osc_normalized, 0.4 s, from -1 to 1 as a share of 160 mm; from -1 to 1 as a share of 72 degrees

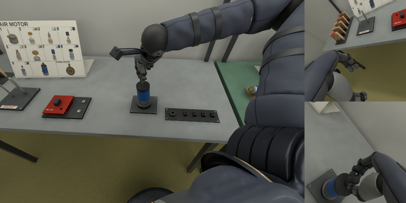R 499 -225 178, 0 0 -100, 98 -21 0, 14, tips 15 33 124, 23 62 125, 6 62 125, -10 42 56, -22 41 51. L 435 431 222, 0 -1 -100, -100 0 0, 56, tips 15 -11 124, 24 -82 126, 7 -82 125, -10 -41 66, -21 -39 59. Base. Head -31 50. Camera 116 -40 529, 55 -33 -76, -52 -86 0

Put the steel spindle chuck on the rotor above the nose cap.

[-0.011, 0.004, -0.027, -0.009, -0.002, 0.000, 0.99, 0.000, 0.000, 0.000, 0.000, 0.000, 0.000, 0.000, 0.000, 0.000, 0.000, 0.000, 0.000, 0.000, 0.000, 0.000, 0.000, 0.000, 0.000, 0.000, 0.000, 0.000, -0.16, 0.000, 0.000, 0.000, 0.000, 0.000, 0.000, 0.000, 0.000, 0.000, 0.000, 0.000, 0.000, 0.000, 0.000, 0.000, 0.000, 0.000, 0.000, 0.000, 0.000]
